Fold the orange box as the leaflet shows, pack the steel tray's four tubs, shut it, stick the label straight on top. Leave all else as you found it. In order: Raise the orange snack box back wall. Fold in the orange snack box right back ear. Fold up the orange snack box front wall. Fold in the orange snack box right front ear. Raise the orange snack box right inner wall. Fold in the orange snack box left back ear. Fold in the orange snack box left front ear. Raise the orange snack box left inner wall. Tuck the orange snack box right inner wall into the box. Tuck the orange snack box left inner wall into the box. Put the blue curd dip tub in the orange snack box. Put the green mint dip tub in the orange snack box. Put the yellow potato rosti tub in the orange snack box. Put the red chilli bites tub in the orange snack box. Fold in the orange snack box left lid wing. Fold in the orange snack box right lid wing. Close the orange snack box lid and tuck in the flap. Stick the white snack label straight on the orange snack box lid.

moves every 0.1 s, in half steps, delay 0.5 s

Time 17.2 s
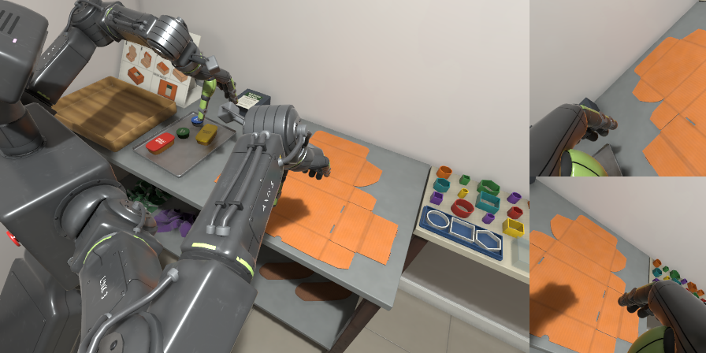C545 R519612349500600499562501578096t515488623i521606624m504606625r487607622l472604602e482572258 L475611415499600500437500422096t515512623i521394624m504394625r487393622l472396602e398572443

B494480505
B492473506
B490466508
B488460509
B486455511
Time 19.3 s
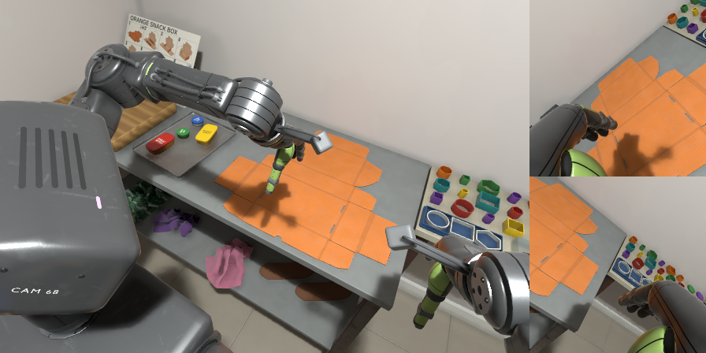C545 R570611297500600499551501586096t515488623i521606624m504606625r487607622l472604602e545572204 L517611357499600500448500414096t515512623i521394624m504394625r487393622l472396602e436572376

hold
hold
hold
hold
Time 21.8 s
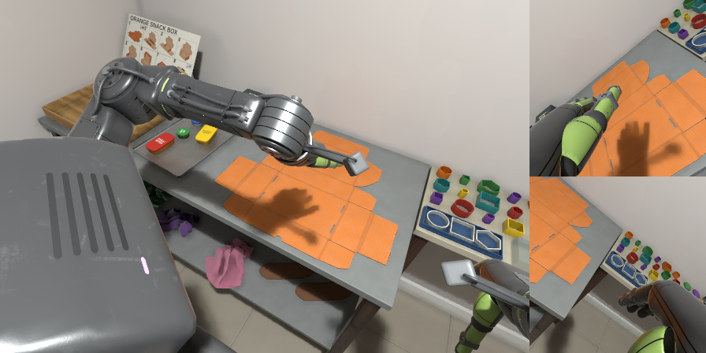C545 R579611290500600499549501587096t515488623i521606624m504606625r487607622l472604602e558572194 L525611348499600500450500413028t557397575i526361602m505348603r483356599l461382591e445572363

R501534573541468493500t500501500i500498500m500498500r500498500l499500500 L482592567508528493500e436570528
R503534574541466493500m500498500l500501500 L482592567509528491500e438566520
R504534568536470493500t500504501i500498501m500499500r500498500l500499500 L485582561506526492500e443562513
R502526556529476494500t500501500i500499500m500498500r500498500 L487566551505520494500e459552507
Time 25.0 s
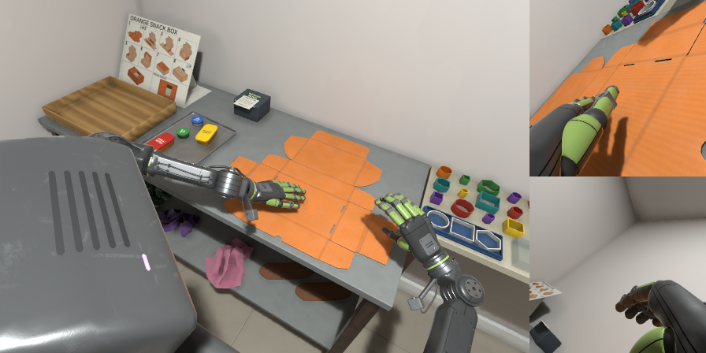C545 R583651364462537585460411521083t515498624i521596625m504596625r488597622l472597606e573661259 L518685390519598509412521458028t555396574i526360602m505346602r483355597l461379587e412623379

hold
hold
L498500499
L498506499
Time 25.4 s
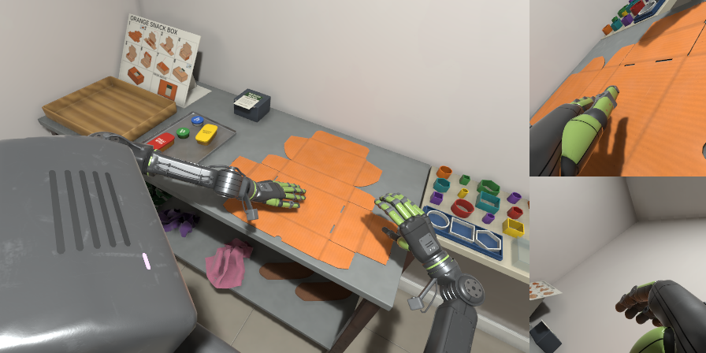C545 R583650364462537585460411521083t515498624i521596625m504596625r488597622l472597606e573661258 L518685390519598509412521458028t555396574i526360602m505346602r483355597l461381590e413623379

L498510499
L498510499
L498508499
L498508499
L498508499
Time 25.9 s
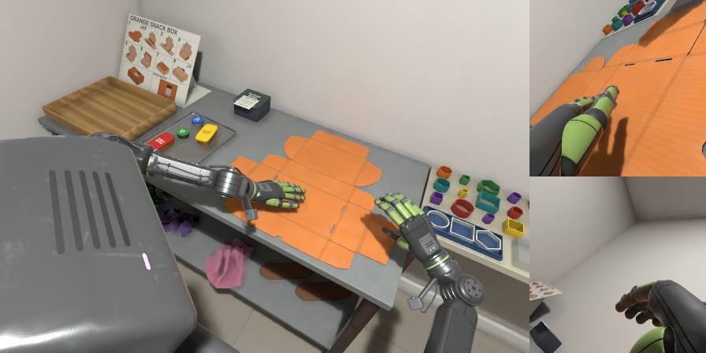C545 R583650364462537585460411521083t515498624i521596625m504596625r488597622l472597606e573661258 L518686390519598509412521458028t555396574i526360601m505346602r483355597l461379588e412623379

L498508499
L498510499
L496510498i501497496
L496510498
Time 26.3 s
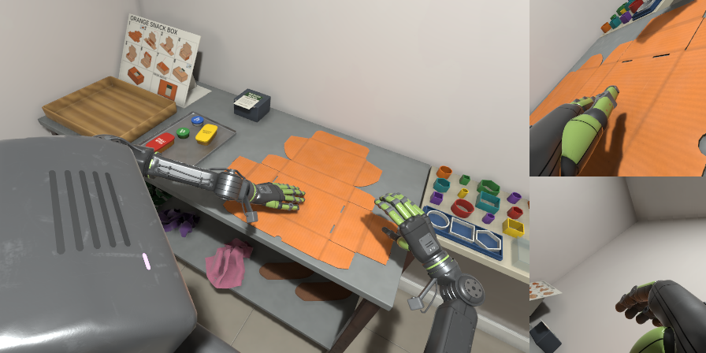C545 R583650364462537585460411521083t515498624i521596625m504596625r488597622l472597606e573661258 L518688390519598509412521458028t555396574i526360601m505346602r483355597l461379588e413625378

L498508499e506498501
L498508499e506498501
L498508499e503504499
L499510497
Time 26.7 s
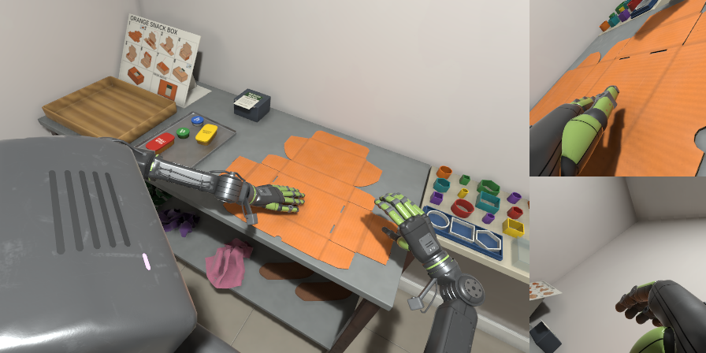C545 R583650364462537585460411521083t515498624i521596625m504596625r488597622l472597606e573661258 L518691390519598509412521458028t555396574i526360601m505346602r483355597l461379588e413626378

L498508499
L496510498
L498496499i500497496
L498494499
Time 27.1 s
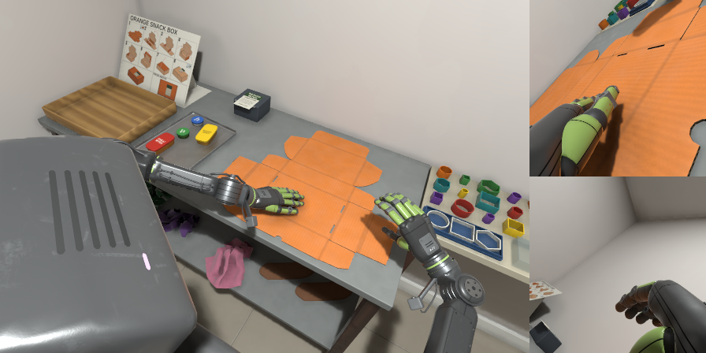C545 R583650364462537585460411521083t515498624i521596625m504596625r488597622l472597606e573661258 L518693390519598509412521458028t555396574i527360601m505346602r483355597l461379588e413627378

Li501497496
Ll500501500
Li501498497
Li500500499
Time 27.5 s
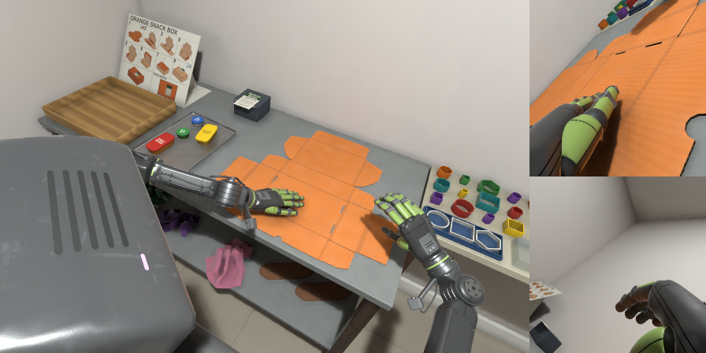C545 R582650364462537585460411521083t515498624i521596625m504596625r488597622l472597606e573661258 L518694390520598509412522458029t555396574i526358599m505346601r483355597l461379588e413629378

L498500499l499496495
L498506499i500498498
L496514498
L496518498i500498497
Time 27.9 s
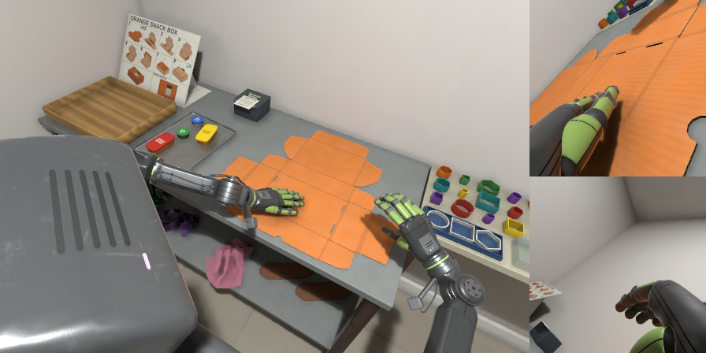C545 R583650364462537585460411521083t515498624i521596625m504596625r488597622l472597606e573661258 L518694390519598509412521458029t555396574i527358599m505346602r483355597l461380589e413628378

L495520496i500499498
L491516487498500504500i500500498r500501501
L483514475i501500499r500502502
L473512459i502500499m501504505
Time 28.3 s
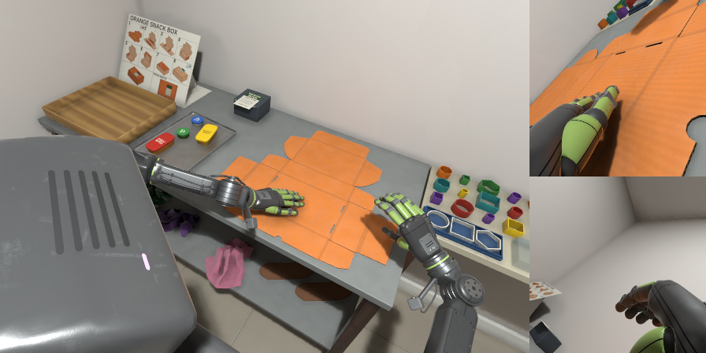C545 R582650364462537585460411521083t515498624i521596625m504596625r488597622l472597606e573661258 L518694390520598509412522458030t555396574i527357599m504346601r483355597l461380589e414628378

L464512444i502501500r500503504
L461512438i502501499m501505506
L461512438i502501499m501506507r500504505e476506495
L461512438i502500497m501507508r500504504e480504495
